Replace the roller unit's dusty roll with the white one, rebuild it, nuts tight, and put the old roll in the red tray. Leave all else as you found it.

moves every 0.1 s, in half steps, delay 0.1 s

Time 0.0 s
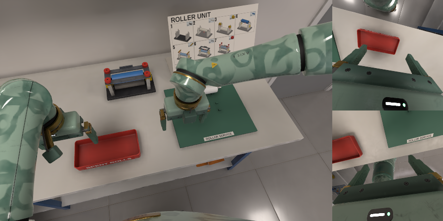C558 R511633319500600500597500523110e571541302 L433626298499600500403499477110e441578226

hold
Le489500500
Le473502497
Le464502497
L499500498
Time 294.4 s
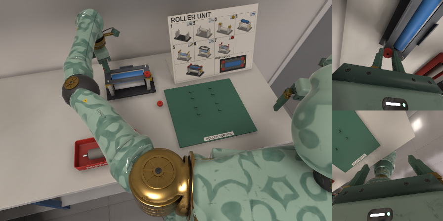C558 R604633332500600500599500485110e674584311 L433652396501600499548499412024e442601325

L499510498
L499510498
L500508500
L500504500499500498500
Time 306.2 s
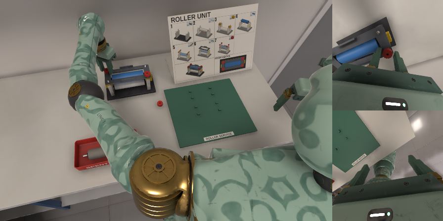C558 R604633332500600500599500485110e674584311 L432655396500600499404500529035e443607325

L501498497498382501500
L502500499499384503500
L500498500501384502500
L500498500501384502500
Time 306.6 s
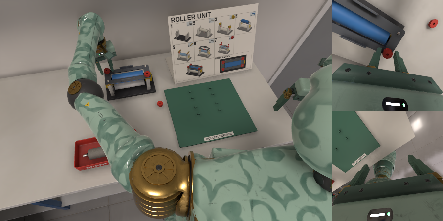C558 R604633332500600500599500485110e674584311 L432655396500600498417499444035e443605326

L499498498499382503500
L499500498498382501500
L502500499501390502500
L502498499501432502500
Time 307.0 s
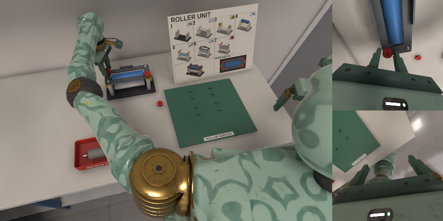C558 R604633332500600500599500485110e674584311 L432655396501600498490498400035e443604326

L499498498500476500500
hold
hold
L502500499502548499465
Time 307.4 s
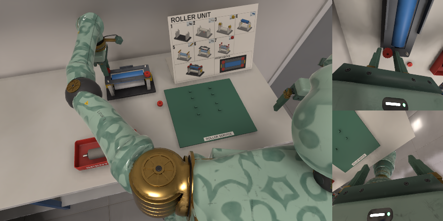C558 R604633332500600500599500485110e674584311 L432655396501600498511498401035e443604325

L502498499502592499500
L499498498499608498500e503498501
L499498498499610498500
L499498498501610497500
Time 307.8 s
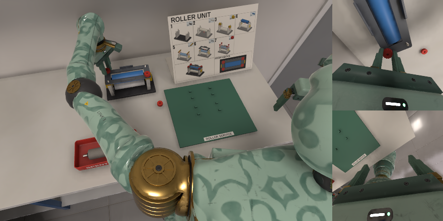C558 R604633332500600500599500485110e674584311 L432655396501600498449499414024e443604325

L499498498501610497500
L499498498499610498500
L499498498499608498500
L499498498501608497500
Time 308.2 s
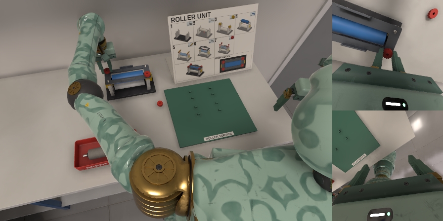C558 R604633332500600500599500485110e674584311 L432655396500600498402500479024e443606325

L499498498501610497500
L499498498499608496500
L499498498499608496500
L500498500501608497500
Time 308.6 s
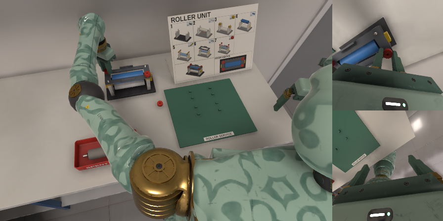C558 R604633332500600500599500485110e674584311 L432655396500600499418500557024e444607325

L499498498501610497500
L500500500499610498500
L500500500499610498500
L500500500499610498500e500498500
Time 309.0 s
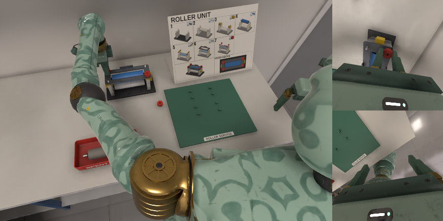C558 R604633331500600500599500485110e674584311 L432655396500600499486500599024e444609325

L500500500499610498500
L499500498499608496500
L500500500499608496500
L500500500501610497500
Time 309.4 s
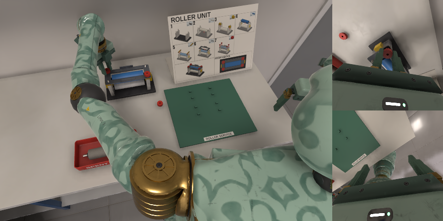C558 R604633332500600500599500485110e674584311 L432655396500600499563500578024e444609325

L500500500501610497500
L500500500501608497500
L500500500501610497500
L500500500500608496500
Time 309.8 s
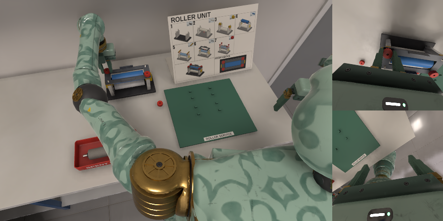C558 R604633332500600500599500485110e674584311 L432655396500600499600500506024e445611326

L500500500500602496500
L500498500501564497500
hold
hold
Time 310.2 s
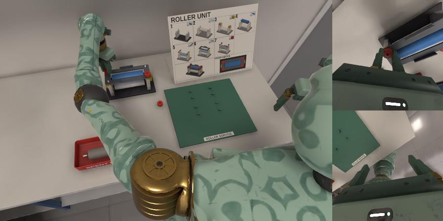C558 R604633332500600500599500485110e674584311 L432655396500600499586499450024e445612326

L500498500499500498500
hold
hold
L500498500499450498511
L502498499500402500500
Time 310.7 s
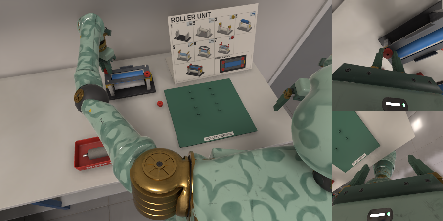C558 R604633332500600500599500485110e674584311 L432655396500600499588499453024e446612326

L502500499500384500500
L501500497500382500500
L499498498500382500500e492488497
L499498498499384503500
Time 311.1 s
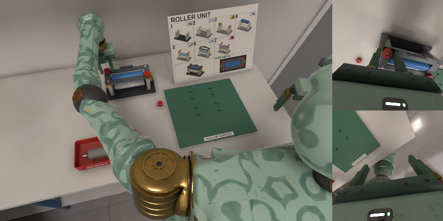C558 R604633332500600500599500485110e674584311 L432656396501600500593499537035e445611326

L499498498499384503500
L500500500500384500500
L499500498500384500500
L501498497499384503500
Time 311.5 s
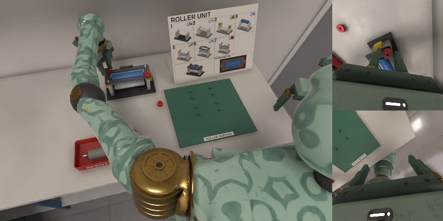C558 R604633332500600500599500485110e674584311 L432656396501600500530500595035e444609325

L502498499499386503500
L500498500498384501500
L499500498498382501500
L499498498501382502500
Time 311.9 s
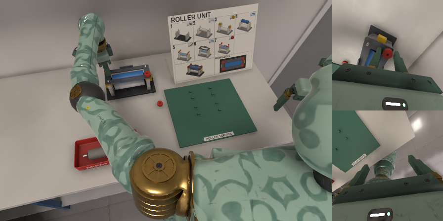C558 R604633332500600500599500485110e674584311 L432655396500600499447501585035e444608325

L499498498501384502500
L499498498498384501500
L499500498498384501500
L502500499499382503500e497488499
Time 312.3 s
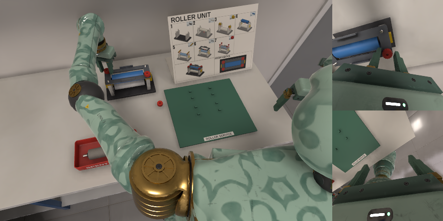C558 R604633332500600500599500485110e674584311 L432655396500600498401501513035e444607325

L502498499501382502500
L499498498501384502500
L499498498500384500500
L499498498498384501500
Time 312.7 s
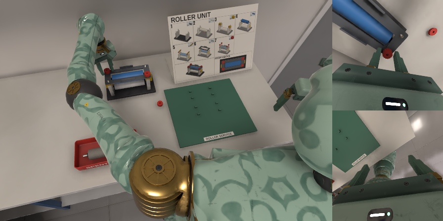C558 R604633332500600500599500485110e674584311 L432656396501600499427499432035e443605325

L500498500499386503500
L502500499501392502500
L502498499500432500500
L499498498500474500500
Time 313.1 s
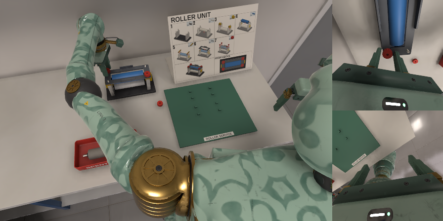C558 R604633332500600500599500485110e674584311 L432656396501600499498499400035e443604325

hold
hold
L499500498500546500465
L500500500499590498500
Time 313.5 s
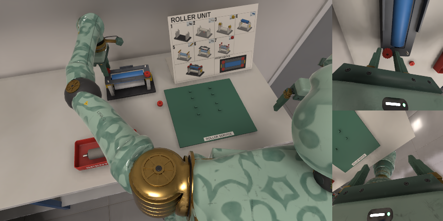C558 R604633332500600500599500485110e674584311 L432655396501600499499499400035e442604325

L500500500501604497500
L501500497501606497500
L499500498500606500500
L501500497500606500500
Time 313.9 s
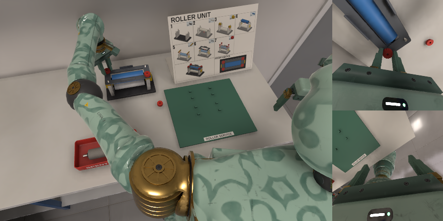C558 R604633332500600500599500485110e674584311 L432655396501600499429500429026e443605325

L499500498499606498500e502500499
L501500497499606498500
L499500498501606497500
L499500498501606497500
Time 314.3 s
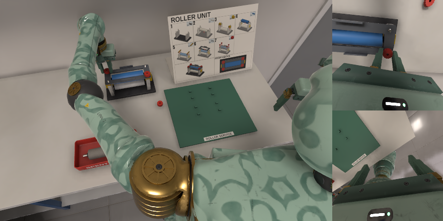C558 R604633332500600500599500485110e674584311 L432656396500600499400500501026e443606325

L499500498499606498500
L500500500499606498500
L500500500499606498500
L499500498501604497500
